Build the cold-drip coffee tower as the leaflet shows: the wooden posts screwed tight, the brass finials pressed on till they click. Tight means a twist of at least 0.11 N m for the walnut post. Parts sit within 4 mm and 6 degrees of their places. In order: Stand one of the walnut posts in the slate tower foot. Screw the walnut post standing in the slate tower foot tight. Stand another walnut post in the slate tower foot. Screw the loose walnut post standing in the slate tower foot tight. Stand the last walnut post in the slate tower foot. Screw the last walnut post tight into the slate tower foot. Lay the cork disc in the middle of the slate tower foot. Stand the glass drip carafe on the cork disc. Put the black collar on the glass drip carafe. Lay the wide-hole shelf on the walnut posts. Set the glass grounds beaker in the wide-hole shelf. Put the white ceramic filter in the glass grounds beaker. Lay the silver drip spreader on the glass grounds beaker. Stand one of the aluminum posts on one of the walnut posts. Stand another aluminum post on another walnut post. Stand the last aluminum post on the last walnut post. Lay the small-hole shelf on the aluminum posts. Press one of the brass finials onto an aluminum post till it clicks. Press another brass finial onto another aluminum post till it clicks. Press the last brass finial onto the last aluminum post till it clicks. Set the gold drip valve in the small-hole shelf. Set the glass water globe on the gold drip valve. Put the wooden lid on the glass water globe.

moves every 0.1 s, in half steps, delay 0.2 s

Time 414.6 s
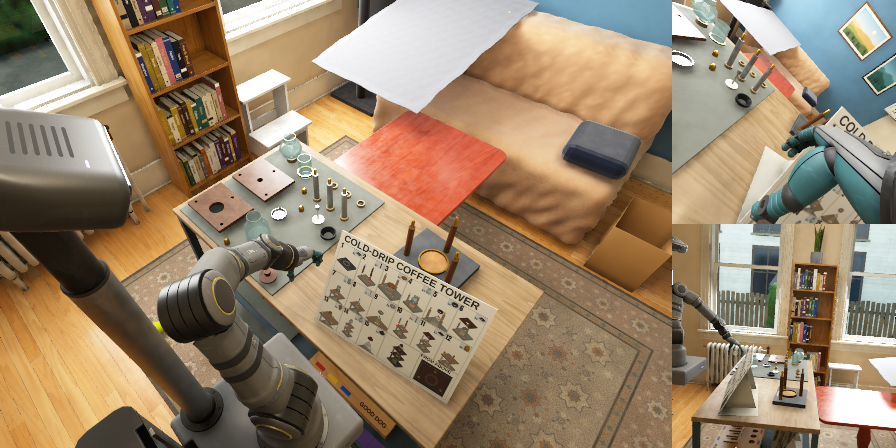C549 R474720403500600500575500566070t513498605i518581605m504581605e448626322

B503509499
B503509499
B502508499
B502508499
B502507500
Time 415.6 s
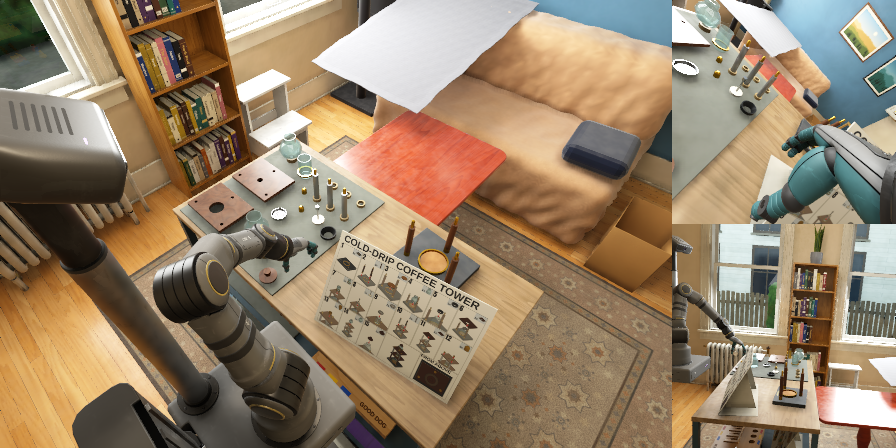C549 R470720410500600500575500566070t513498605i518581605m504581605e444626329

hold
hold
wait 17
R491506516500496500500
R478510535500490500500
R457514562500482500500
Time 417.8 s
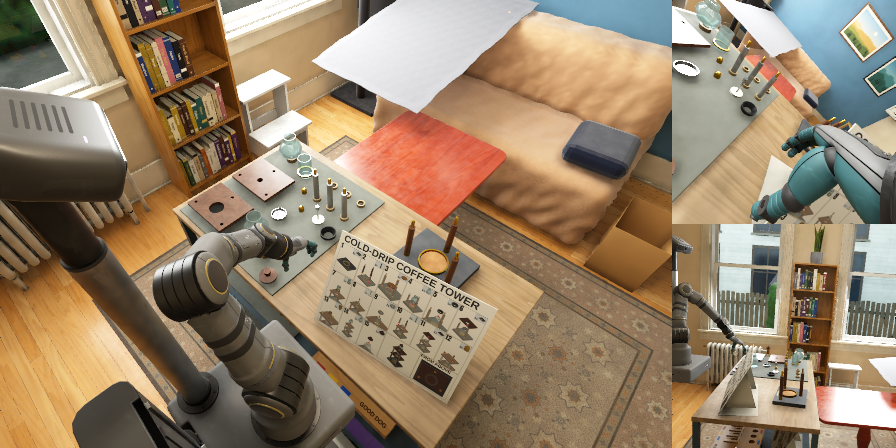C549 R470720410500600500575500566070t513498605i518581605m504581605e444626330

R442518583500476500500
R429520600500470500500
R420522610500468500500
R418524614500466502500
R416524616500466502500
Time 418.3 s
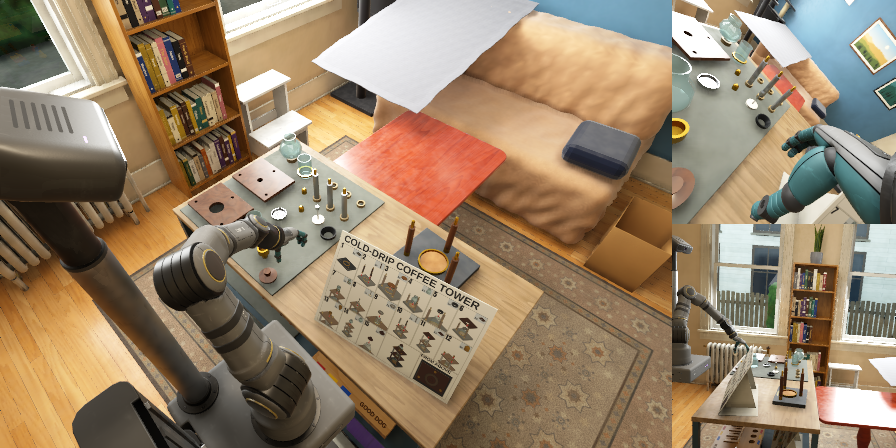C549 R460723424501600500565500576070t513498605i518581605m504581605e440632340

R416524616502466502500
R416524616502466502500
R416524616502464502500
R416524616502466502500
R422522608502468502500
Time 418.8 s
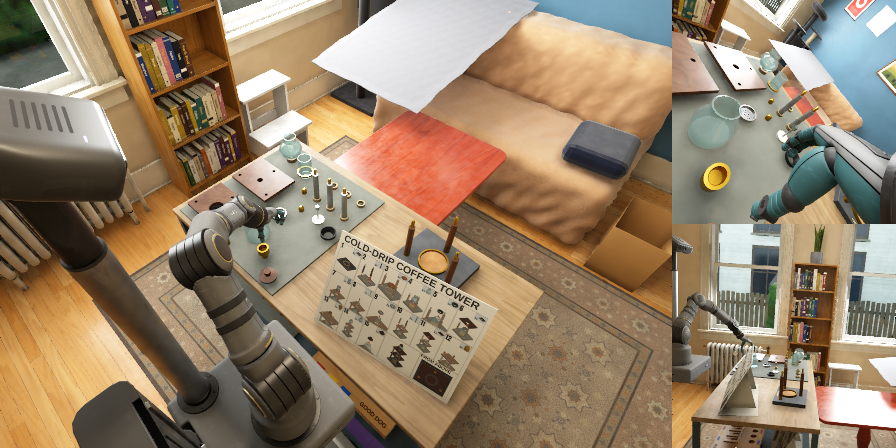C549 R443727447500600499546500589070t513498605i518581605m504581605e439644356

R431518595502472502500
R448514571502478500500
R465510550502484500500
R482506529
hold
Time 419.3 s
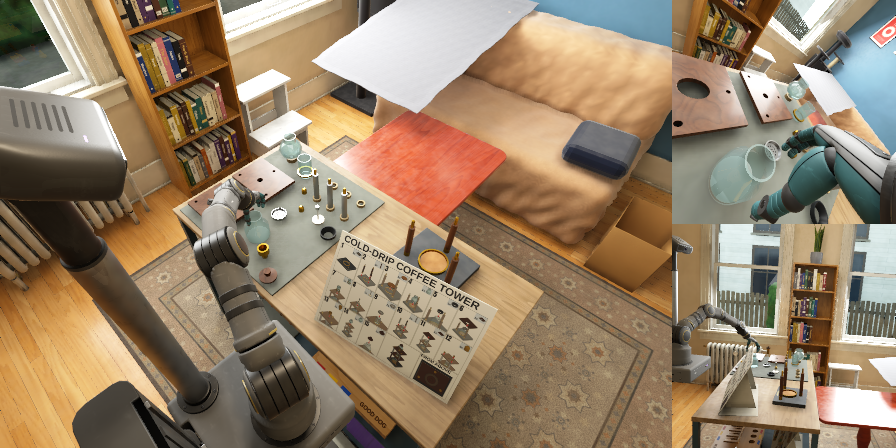C549 R429731466500600499528501596070t513498605i518581605m504581605e442659369

hold
R500502500
hold
hold
hold
hold
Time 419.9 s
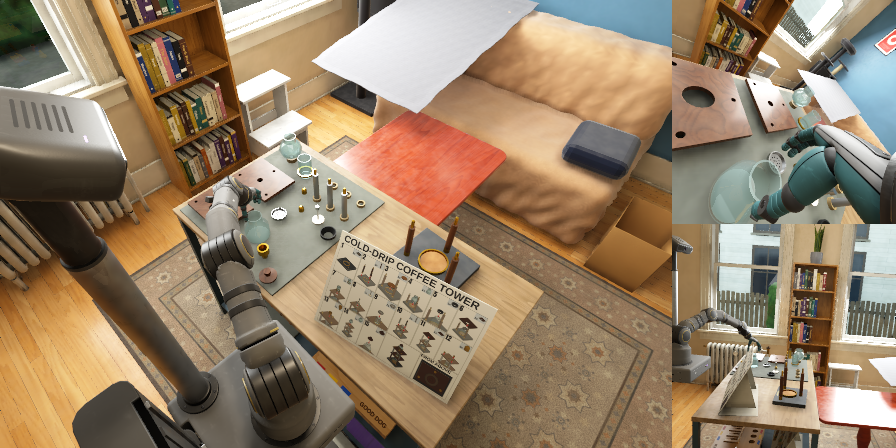C549 R427731469500600500526500597070t513498605i518581605m504581605e442662370

hold
R500500498
hold
hold
R502500498
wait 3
R504514498
R506528498
R508542496
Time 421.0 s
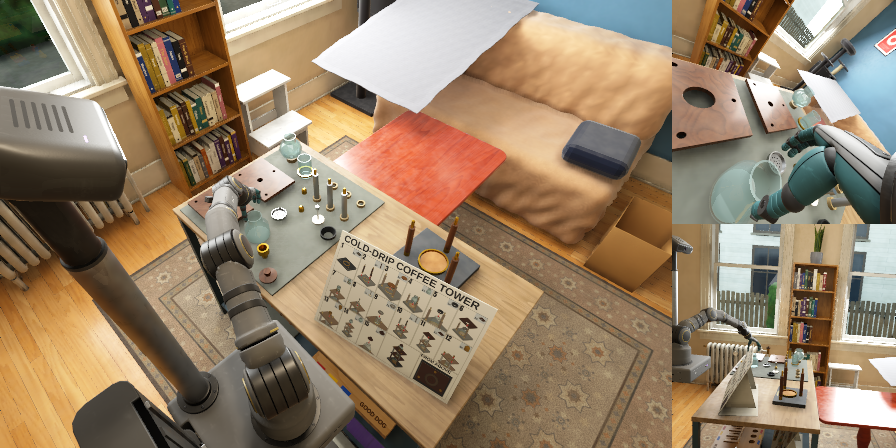C549 R427731469500600500526500597070t513498605i518581605m504581605e442661370

R508546498
R506540498
R504534498
hold
R502512498
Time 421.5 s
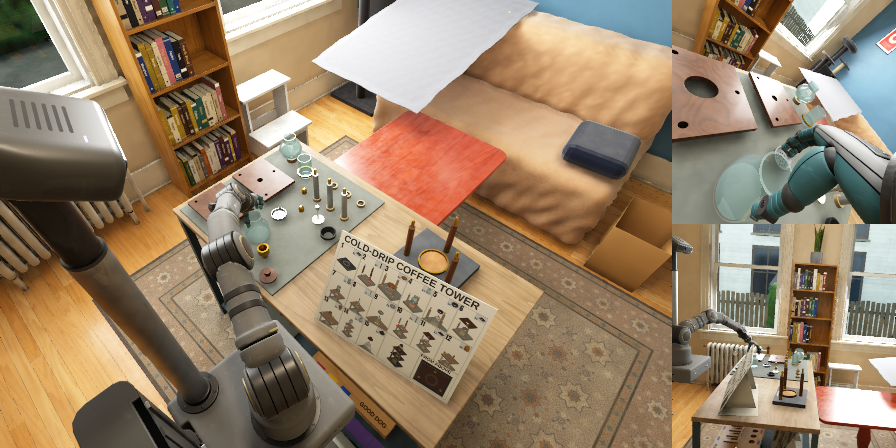C549 R428739468500600500526500597070t513498605i518581605m504581605e441665371

hold
hold
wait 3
Rt500504500i500494500m500495500
hold
Rt500504500i500494500m500495500
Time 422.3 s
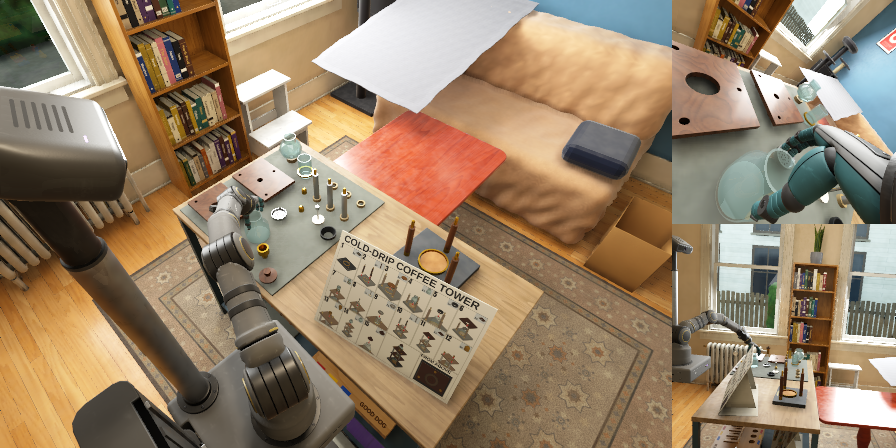C549 R428740468500600500526500597070t513499605i518581605m504581605e441665371

Rt500504500i500494500m500495500
Rt500504500i500494500m500495500
Rt500504500i500494500m500495500
Rt500504500i500494500m500495500
Rt500504500i500499500m500495500
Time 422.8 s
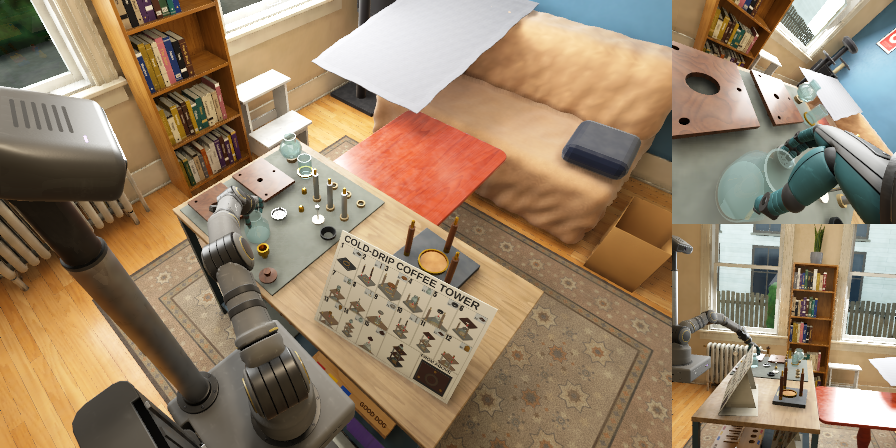C549 R428740468500600500526500597054t513505605i518571605m504572605e441665371

Rt500504500m500495500
Rt500499500m500495500
Rt500502500i500497500m500499500
Rt500509499i500493500m500498499
Rt500517498i500489499m500496499
Rt500517498m500495499
Rt501518498i499488499m500493499
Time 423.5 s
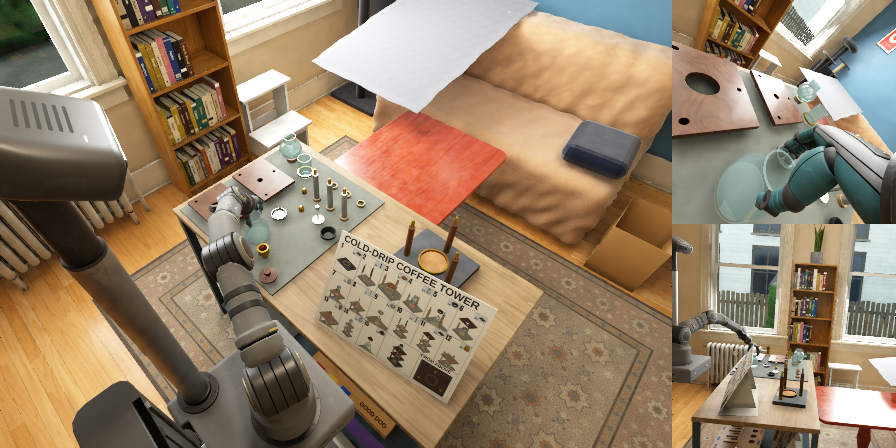C549 R428740468500600500526500597047t513508605i518568605m504567605e441665371

hold
R502490498
R502470496
R503442486
R504414470
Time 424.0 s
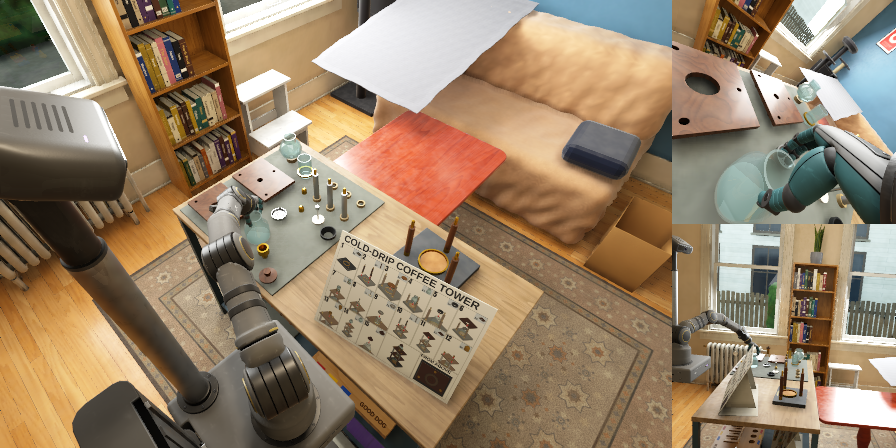C549 R428739468500600500526500597045t513509605i518567606m503567605e441664371

R509402442
R514406413
R522426385
R527450367
R531470361
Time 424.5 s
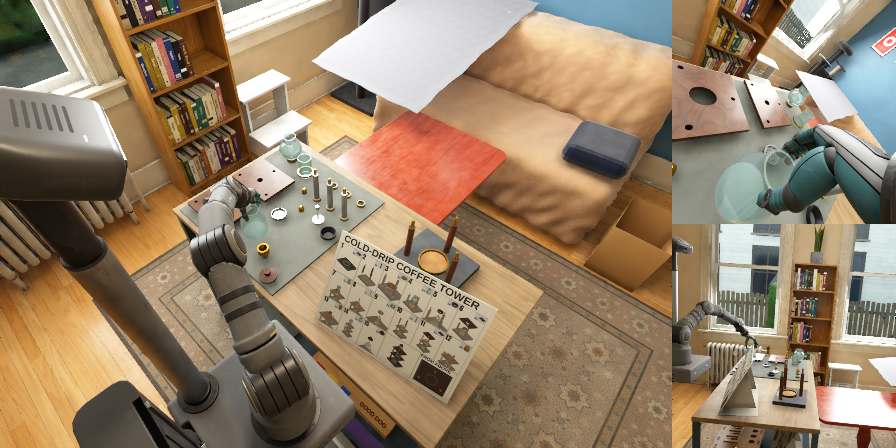C549 R429722457500600501525499597045t513509605i518567606m503567605e441645360

R531484367
R526494385
R520498413
R515502443
R510502470498500500500
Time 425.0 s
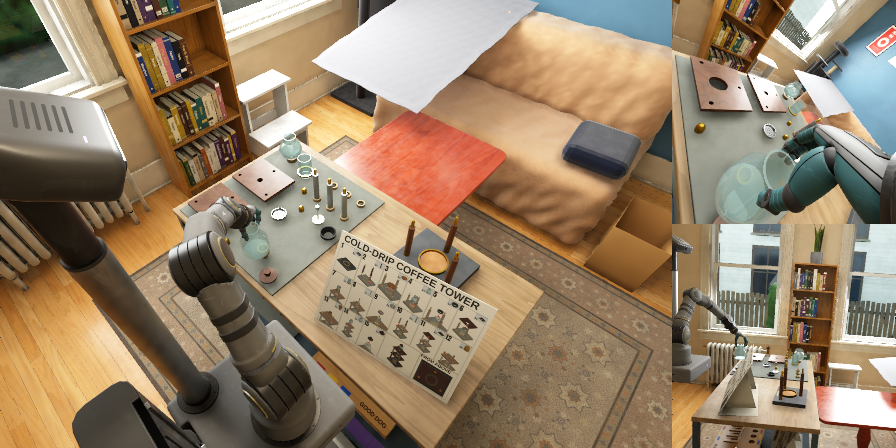C549 R434718433500600501525499597045t513509605i518567606m503567605e444630341

hold
hold
hold
hold
B499493501
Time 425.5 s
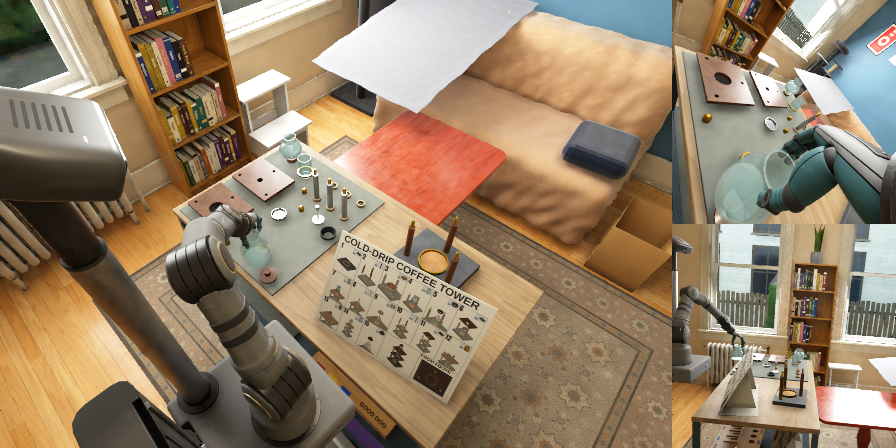C549 R435718429500600500525500597045t513509605i518567606m503567605e445629339

B498482502
B496468504
B495457506
B493446507
B493439508
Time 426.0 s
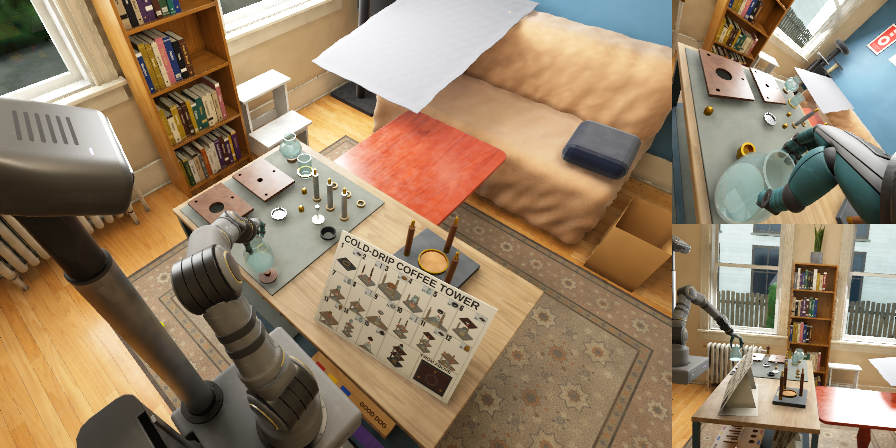C549 R440718420500600500524500597045t513509605i518567606m503567605e451628330

B492433509
B492431510
B492432509
B494437508
B495444507
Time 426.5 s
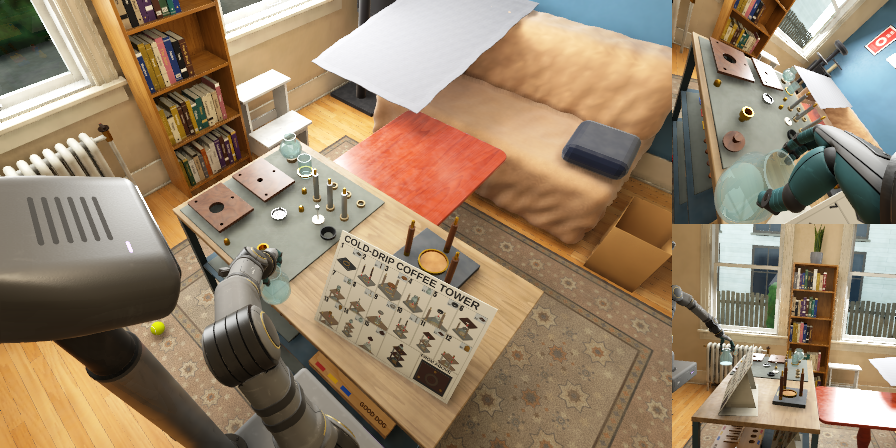C549 R456717392500600501521499598045t513509605i518567606m503567605e470629303

B497453506
B498464505
B499477504
B499489503
B500495505
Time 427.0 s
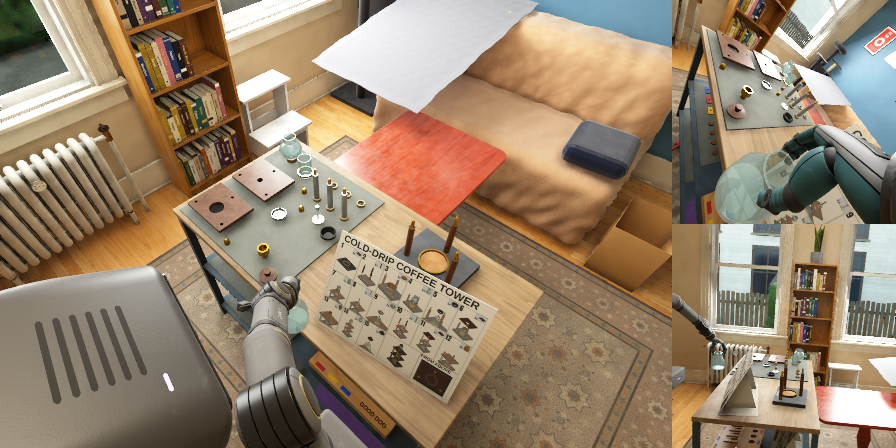C549 R468718375500600500520500598045t513509605i518567606m503567605e484629288

B499494510
B499489518
B499484526
B499479533
B499475540
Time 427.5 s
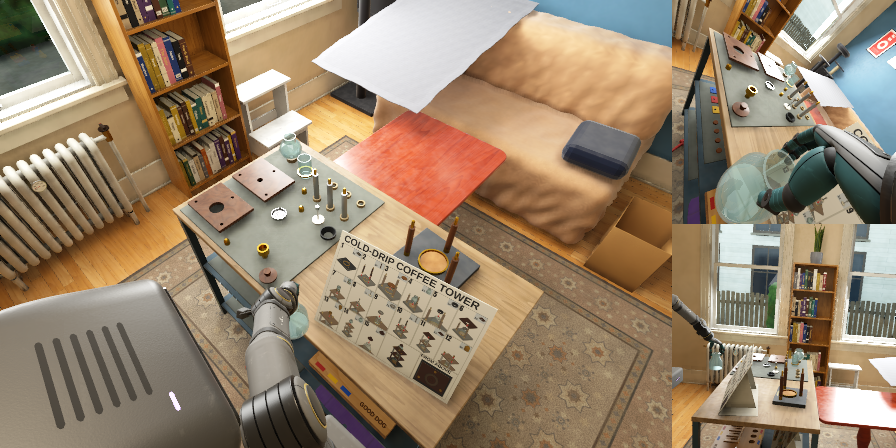C549 R466718371500600500515500599045t513509605i518567606m503567605e486628283

B499471547
B498467554
B497462559
B497459564
B498456569
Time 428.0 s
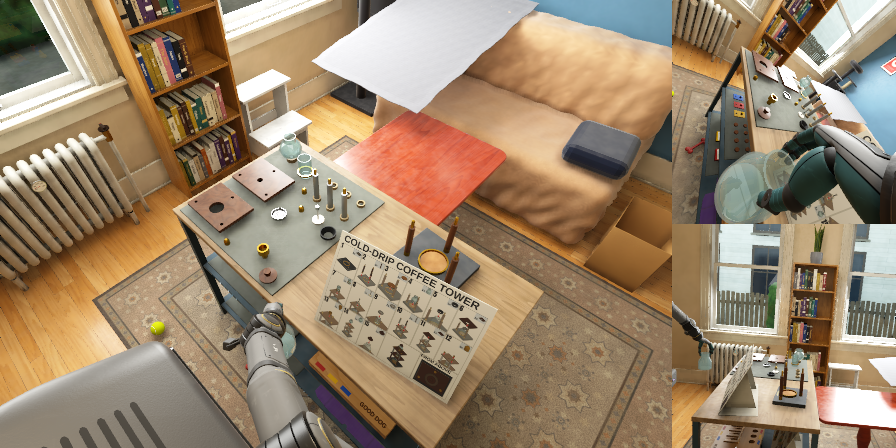C549 R457718353500600500498500600045t513509605i518567606m503567605e493628269

B499453574
B499449579
B499447583
B499446586
B500444588
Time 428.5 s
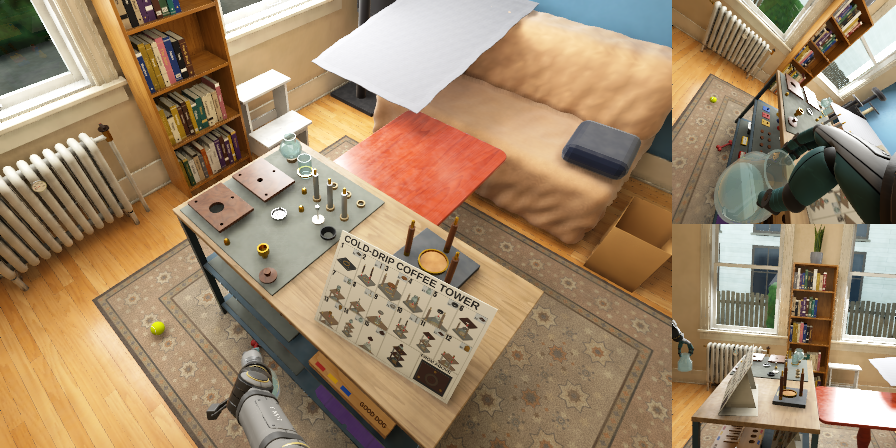C549 R451718323500600500472500596045t513509605i518567606m503567605e507628251

B500443590
B501442591
B501442592
B501441592
B501441591
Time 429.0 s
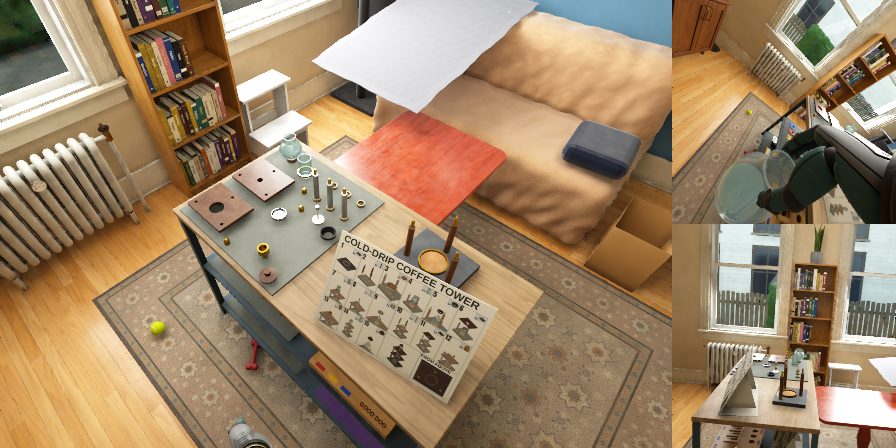C549 R454717287500600500444500583045t513509605i518567606m503567605e529628236

B500443589
B499445588
B499446585
B499448582
B500451578
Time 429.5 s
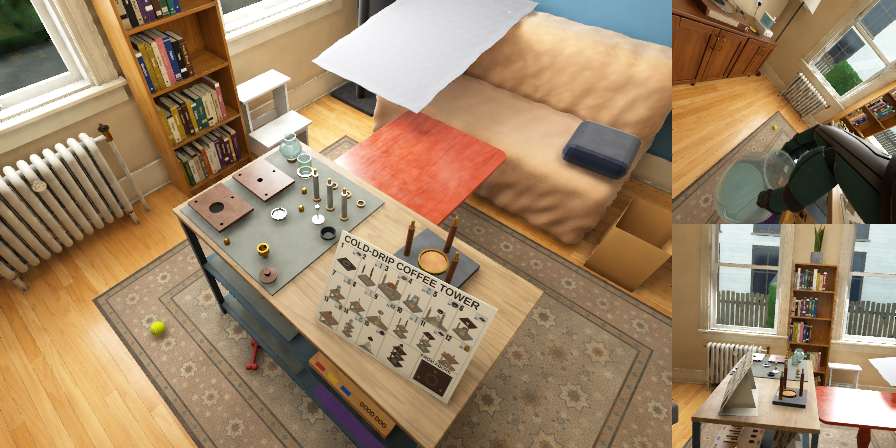C549 R468718254500600500421500562045t513509605i518567606m503567605e554629227

B500454574
B499456569
B499460563
B499463558
B499467552
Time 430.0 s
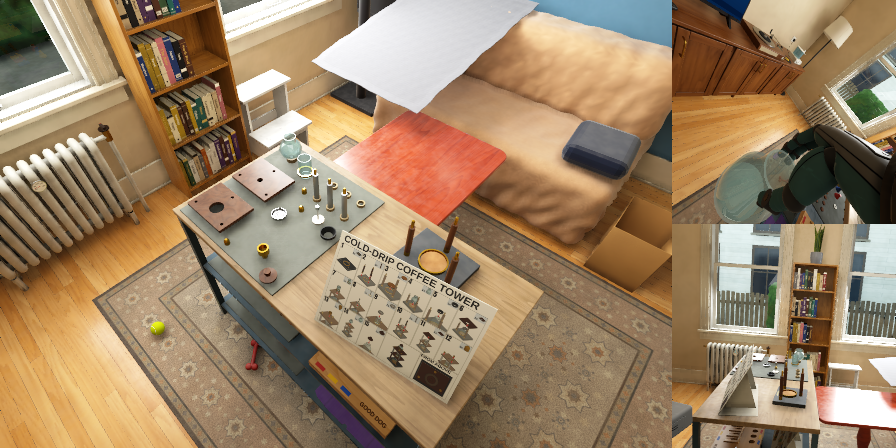C549 R486718231500600500408500540045t513509605i518567606m503567605e577629227

B498471545
B499476538
B499481531
B499485524
B499490516
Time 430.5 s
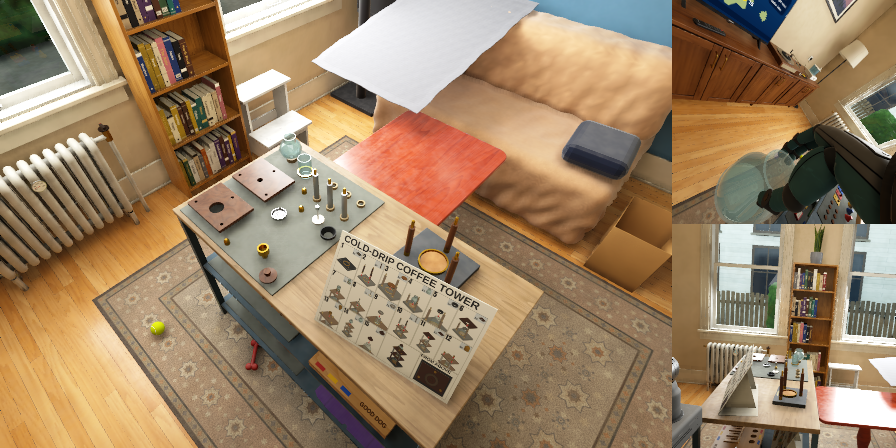C549 R500718220500600500403500525045t513509605i518567606m503567605e590629229

B500494508
B501495503
B503488500
B505475499
B507461499
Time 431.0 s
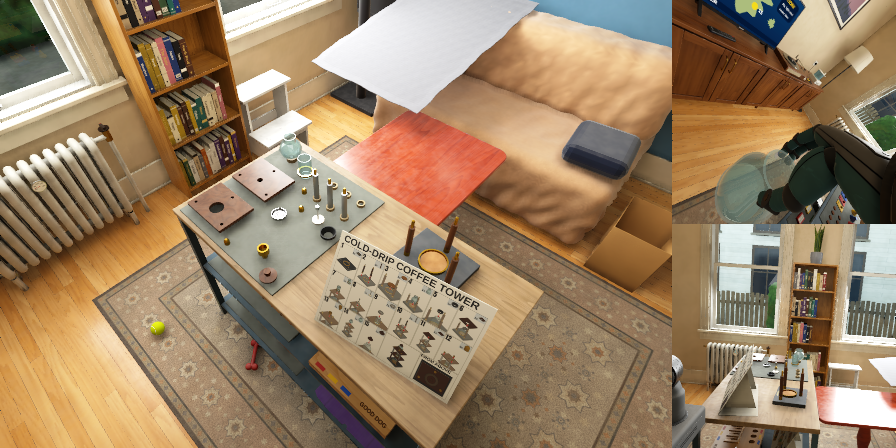C549 R503718219500600500403500522045t513509605i518567606m503567605e593629232

B509450500
B511441500
B513436500
B514433500
B513433500
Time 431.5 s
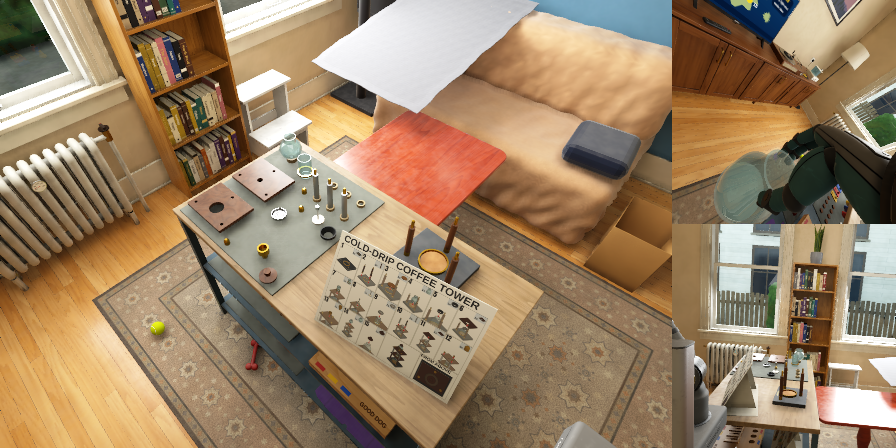C549 R518718241500600500403500523045t513509605i518567606m503567605e608628253

B512435500
B511441500
B510449500
B508460500
B505473500
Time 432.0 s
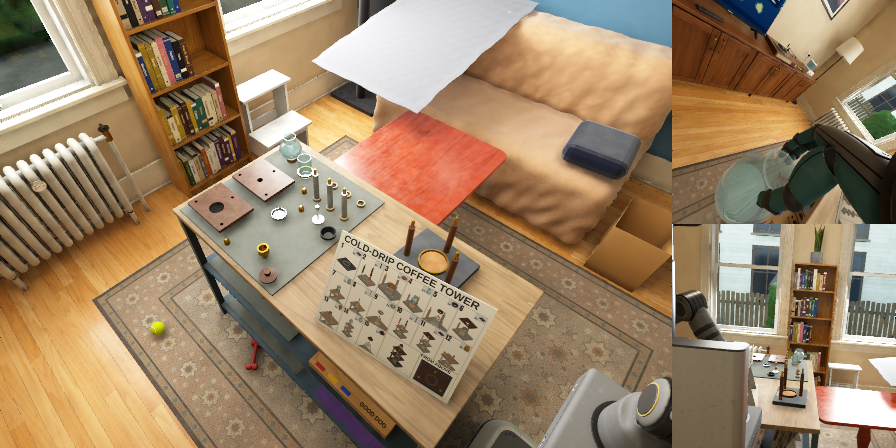C549 R535718267500600500403500523045t513509605i518567606m503567605e625629279

B503487500
hold
R498502498
hold
hold
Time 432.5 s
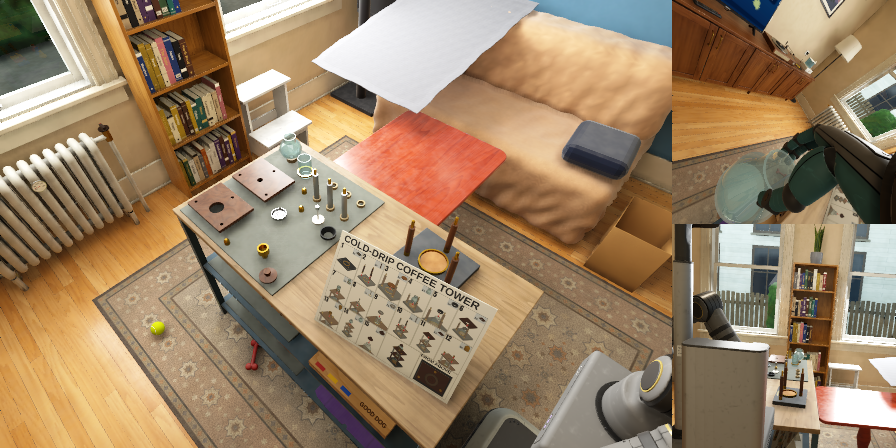C549 R539718273500600500403500523045t513509605i518567606m503567605e629629285

hold
hold
R499492520500506500500
R498484540500512500500
R496470572500520500500
